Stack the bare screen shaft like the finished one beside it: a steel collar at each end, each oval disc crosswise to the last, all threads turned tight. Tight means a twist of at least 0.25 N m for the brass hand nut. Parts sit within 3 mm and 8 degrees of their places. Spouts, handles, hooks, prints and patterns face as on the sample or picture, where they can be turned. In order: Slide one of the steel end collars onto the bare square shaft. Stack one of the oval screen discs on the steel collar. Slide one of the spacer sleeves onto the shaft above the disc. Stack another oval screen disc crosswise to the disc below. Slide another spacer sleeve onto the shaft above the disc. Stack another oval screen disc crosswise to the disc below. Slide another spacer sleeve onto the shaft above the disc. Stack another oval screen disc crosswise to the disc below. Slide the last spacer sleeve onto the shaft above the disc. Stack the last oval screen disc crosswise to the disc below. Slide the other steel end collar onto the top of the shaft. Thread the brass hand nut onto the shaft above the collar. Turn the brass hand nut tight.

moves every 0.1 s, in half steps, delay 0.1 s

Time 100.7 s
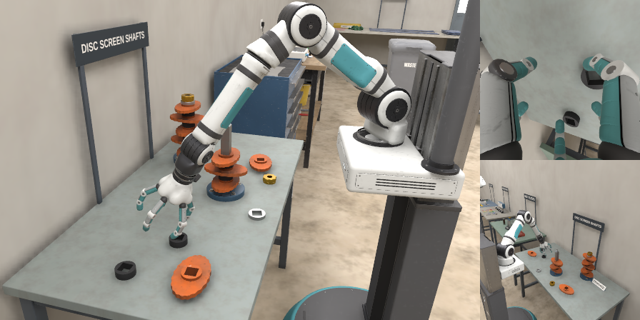C524 R444656493457590508512514402118t500433647i564479647m539554647r461554647l436479647e536523507

R504538505
R504538502
R503528500
R503516500t500502500i499500500m499499500r501499500l502501500
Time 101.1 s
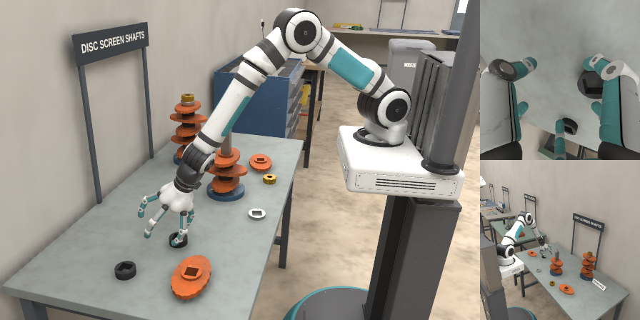C524 R444664494456590507511514402118t500433647i564479647m539554647r461554647l436479647e533527507

R504508502t500503500i498501500m499498500r502498500l503501500
R506502501t500510500i487504500m492489500r508489500l513505500
R506500501t500502500i498500500m499498500r501499500l502501500
R506500501t500502500i498501500m498498500r501498500l503501500
